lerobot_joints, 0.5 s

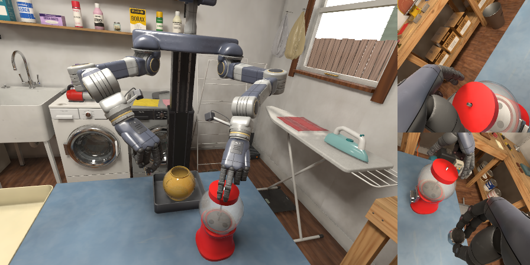R joints 43 85 -78 61 102 -67 -40, 644 -220 1134, 0 0 -100, 60 80 0, 18, tips 14 30 124, 24 66 125, 5 59 125, -10 43 56, -22 42 51. L joints 12 90 -99 56 81 -47 21, 687 6 1081, 0 0 -100, -88 47 0, 96, tips 15 12 123, 24 -106 124, 6 -106 125, -10 -40 66, -21 -39 60. Torso joints 716. Base. Camera 1120 -219 1468, -87 25 -43, 24 97 9
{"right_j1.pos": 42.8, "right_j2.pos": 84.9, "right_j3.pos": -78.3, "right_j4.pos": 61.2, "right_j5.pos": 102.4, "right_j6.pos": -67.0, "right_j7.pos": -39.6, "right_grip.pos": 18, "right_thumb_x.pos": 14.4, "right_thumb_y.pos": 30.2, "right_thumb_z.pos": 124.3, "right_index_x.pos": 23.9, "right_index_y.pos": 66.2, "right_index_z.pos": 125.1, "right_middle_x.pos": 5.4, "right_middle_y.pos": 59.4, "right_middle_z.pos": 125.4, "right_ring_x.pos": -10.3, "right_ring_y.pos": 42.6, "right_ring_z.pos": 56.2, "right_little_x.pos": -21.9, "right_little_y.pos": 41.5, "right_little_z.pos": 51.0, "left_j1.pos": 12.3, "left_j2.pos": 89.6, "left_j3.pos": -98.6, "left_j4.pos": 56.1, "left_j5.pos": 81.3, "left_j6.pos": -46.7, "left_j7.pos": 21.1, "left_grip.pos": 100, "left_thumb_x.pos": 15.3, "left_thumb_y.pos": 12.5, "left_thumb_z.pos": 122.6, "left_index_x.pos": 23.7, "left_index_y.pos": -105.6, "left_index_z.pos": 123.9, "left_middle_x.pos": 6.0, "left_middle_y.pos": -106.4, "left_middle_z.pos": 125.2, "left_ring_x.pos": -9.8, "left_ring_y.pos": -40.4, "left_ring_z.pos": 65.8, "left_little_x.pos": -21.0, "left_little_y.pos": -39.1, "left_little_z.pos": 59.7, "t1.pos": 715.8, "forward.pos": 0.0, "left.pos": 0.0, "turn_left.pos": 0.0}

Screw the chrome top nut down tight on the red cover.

{"right_j1.pos": 42.7, "right_j2.pos": 85.0, "right_j3.pos": -78.2, "right_j4.pos": 61.2, "right_j5.pos": 102.4, "right_j6.pos": -67.1, "right_j7.pos": -39.6, "right_grip.pos": 3, "right_thumb_x.pos": 17.2, "right_thumb_y.pos": 48.1, "right_thumb_z.pos": 119.0, "right_index_x.pos": 21.7, "right_index_y.pos": 51.8, "right_index_z.pos": 120.7, "right_middle_x.pos": 5.4, "right_middle_y.pos": 55.4, "right_middle_z.pos": 123.8, "right_ring_x.pos": -10.6, "right_ring_y.pos": 42.1, "right_ring_z.pos": 55.8, "right_little_x.pos": -21.3, "right_little_y.pos": 40.8, "right_little_z.pos": 51.2, "left_j1.pos": 27.9, "left_j2.pos": 96.2, "left_j3.pos": -99.9, "left_j4.pos": 83.0, "left_j5.pos": 76.1, "left_j6.pos": -48.2, "left_j7.pos": 35.3, "left_grip.pos": 100, "left_thumb_x.pos": 15.3, "left_thumb_y.pos": 12.8, "left_thumb_z.pos": 122.8, "left_index_x.pos": 23.7, "left_index_y.pos": -105.6, "left_index_z.pos": 123.9, "left_middle_x.pos": 5.9, "left_middle_y.pos": -107.0, "left_middle_z.pos": 125.1, "left_ring_x.pos": -9.9, "left_ring_y.pos": -40.3, "left_ring_z.pos": 65.7, "left_little_x.pos": -21.6, "left_little_y.pos": -39.2, "left_little_z.pos": 59.1, "t1.pos": 714.5, "forward.pos": 0.0, "left.pos": 0.0, "turn_left.pos": 0.0}
